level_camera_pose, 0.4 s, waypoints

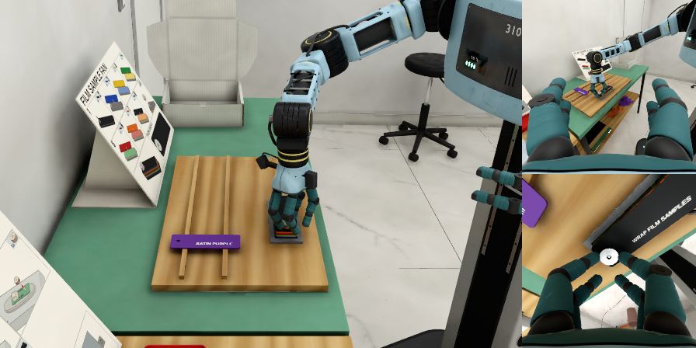R 89 655 988, 7 100 -6, 65 0 76, 23, tips 19 -20 131, 19 20 132, -19 16 131, -19 -18 131. L 380 405 750, -63 7 77, 78 7 63, 112, tips 19 66 131, 19 -66 131, -19 -66 131, -19 66 131. Base. Camera 719, 2 48 88, 100 -3 0
R522664497507600494565500576023t500500500i500500500m500500500r500500500 L595601438437507577578507563112t500500500i500500500m500500500r500500500 B500500500

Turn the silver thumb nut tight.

R520664496502600492596500527000t500525488i500466482m500468482r500531483
